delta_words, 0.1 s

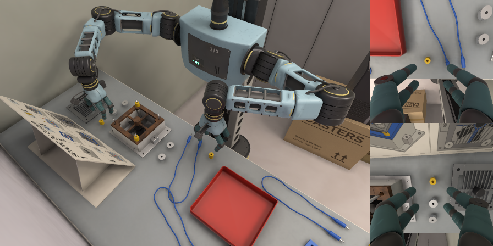R -364 733 662, 0 100 -1, -78 0 63, 57, tips 19 -37 131, 19 37 131, -19 33 131, -19 -33 131. L 70 714 489, 0 100 -1, -78 0 63, 56, tips 19 37 131, 19 -36 131, -19 -33 131, -19 33 131. Base. Camera 806, -3 78 62, 100 3 0

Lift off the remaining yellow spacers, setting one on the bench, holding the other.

R right 21 up 47 away 5 tipaway 0 open 2t500499500i500501500m500503500r500496500 L left 57 up 42 away 9 tipaway 0 open 2t500501500i500499500m500496500r500504500 B500500500
